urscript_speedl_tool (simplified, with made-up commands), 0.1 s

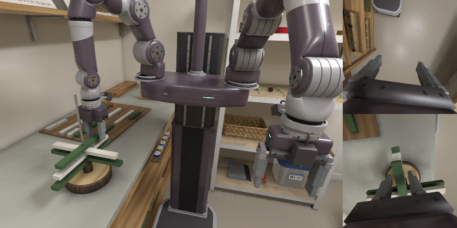R -283 386 674, 0 100 0, 97 0 -26, 44. L 241 291 323, 0 100 0, 98 0 -22, 94. Base. Camera 531, 1 39 92, 100 -2 0

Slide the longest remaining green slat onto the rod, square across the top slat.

right: speedl(in_tool([0.031, 0.003, -0.087, 0.00, 0.00, 0.00]), a=5)
right: rq_move(136)
left: speedl(in_tool([-0.004, -0.003, 0.001, 0.00, 0.00, 0.00]), a=5)
left: rq_move(0)
set_base([0.000, 0.000, 0.00])
